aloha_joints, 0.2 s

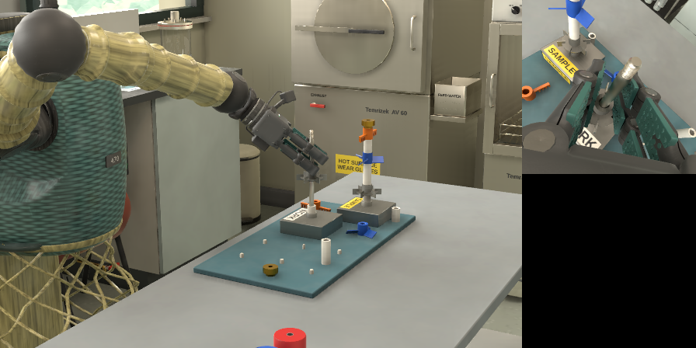R joints 122 37 65 129 53 54 84, 693 17 167, 70 33 -64, 44 -90 1, 21. Torso joints 494. Camera 1336 -1635 627, -41 87 -27, 91 42 -1
[2.135, 0.649, 1.127, 2.257, 0.929, 0.938, 1.473, 0.19, 0.494]

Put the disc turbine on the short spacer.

[2.076, 0.644, 1.105, 2.269, 0.833, 0.947, 1.524, 0.00, 0.494]
